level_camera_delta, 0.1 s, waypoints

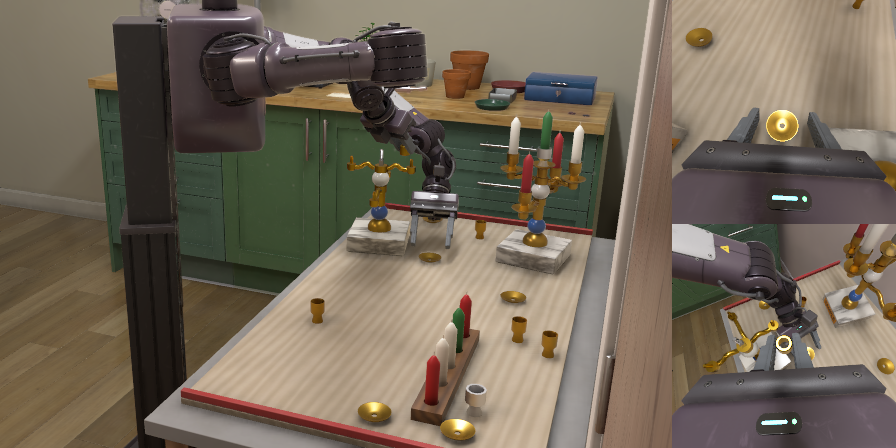R 162 448 1743, 47 71 53, 75 0 -66, 23. L 230 670 1718, -14 71 -70, -98 0 20, 70. Base. Camera 729, 0 34 94, 100 -1 0

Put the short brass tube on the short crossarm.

R472494541501501500490 L500499499 B500501500
